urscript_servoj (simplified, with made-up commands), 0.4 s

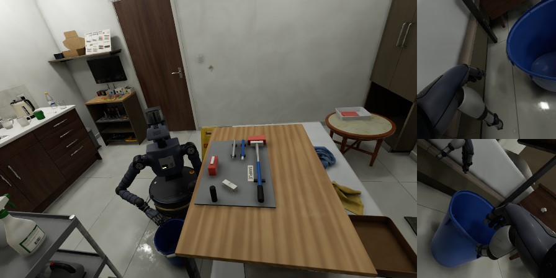R joints -3 47 -21 125 46 -39 -7, 446 -157 305, 30 22 -93, 67 64 37, 46, tips 15 16 125, 21 77 125, 4 78 125, -12 78 122, -27 80 109. L joints 11 10 -20 120 0 -93 22, 489 143 307, 0 0 -100, -100 0 0, 96, tips 15 12 123, 21 -106 124, 4 -106 125, -13 -107 122, -28 -104 102. Torso joints 149. Base. Camera 1526 142 1583, -84 15 -51, 26 96 -14
right: servoj([-0.0440, 0.8244, -0.3699, 2.1804, 0.7961, -0.6801, -0.1165])
right: rq_move(132)
right: set_thumb([0.015, 0.016, 0.125])
right: set_index([0.021, 0.077, 0.125])
right: set_middle([0.004, 0.078, 0.125])
right: set_ring([-0.012, 0.078, 0.122])
right: set_little([-0.027, 0.080, 0.109])
left: servoj([0.1962, 0.1781, -0.3493, 2.0994, 0.0009, -1.6175, 0.3909])
left: rq_move(0)
left: set_thumb([0.015, 0.012, 0.123])
left: set_index([0.021, -0.106, 0.124])
left: set_middle([0.004, -0.106, 0.125])
left: set_ring([-0.013, -0.107, 0.122])
left: set_little([-0.028, -0.104, 0.102])
set_torso([0.149])
set_base([0.000, 0.000, 0.0000])

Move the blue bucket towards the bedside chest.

right: servoj([-0.0488, 0.8146, -0.3893, 2.1477, 0.7921, -0.6507, -0.1408])
right: set_thumb([0.015, 0.016, 0.124])
right: set_index([0.021, 0.078, 0.125])
right: set_little([-0.027, 0.081, 0.109])
